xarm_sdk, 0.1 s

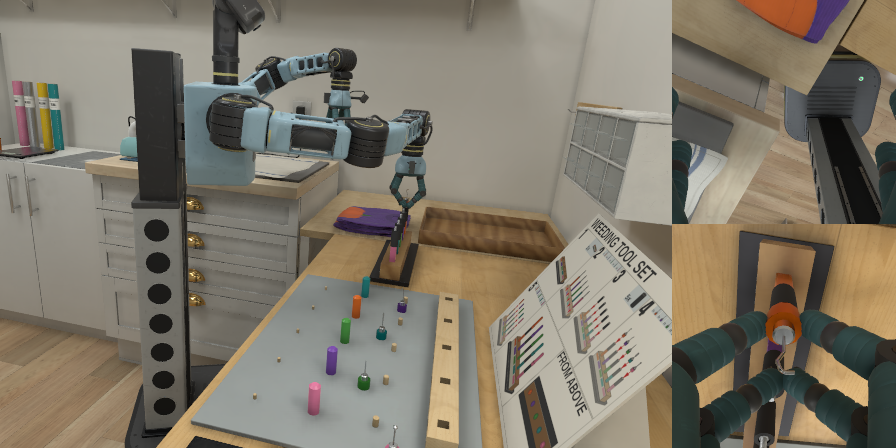R 546 -40 146, 0 0 -100, 96 -29 0, 14, tips 18 -15 131, 19 15 131, -19 6 127, -19 -7 127. L 393 225 298, 0 0 -100, 0 -100 0, 112, tips 19 66 131, 19 -66 131, -19 -66 131, -19 66 131. Base. Camera 66 -1250 466, 22 93 -29, 98 -21 6
right.set_servo_cartesian([545.6, -40.4, 146.4, 179.8, 0.2, 72.9])
right.set_gripper_position(103)
right.move_thumb(18.0, -14.9, 130.5)
right.move_index(18.6, 14.8, 130.5)
right.move_middle(-18.6, 6.0, 127.5)
right.move_ring(-18.6, -7.5, 127.3)
left.set_servo_cartesian([393.3, 225.2, 298.5, 179.9, 0.2, 0.0])
left.set_gripper_position(850)
left.move_thumb(18.6, 66.1, 131.0)
left.move_index(18.6, -66.1, 131.0)
left.move_middle(-18.6, -66.1, 131.0)
left.move_ring(-18.6, 66.1, 131.0)
base.move(0.0, 0.0, 0.0)

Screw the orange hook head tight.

right.set_servo_cartesian([535.3, -33.6, 146.8, 180.2, 0.1, 33.9])
right.set_gripper_position(4)
right.move_thumb(18.2, -7.7, 128.2)
right.move_index(18.6, 2.0, 126.1)
right.move_middle(-18.6, 3.7, 126.6)
right.move_ring(-18.6, -5.4, 126.2)
left.set_servo_cartesian([393.2, 225.2, 298.7, 179.9, 0.1, 0.0])
base.move(-0.1, 0.1, 0.0)
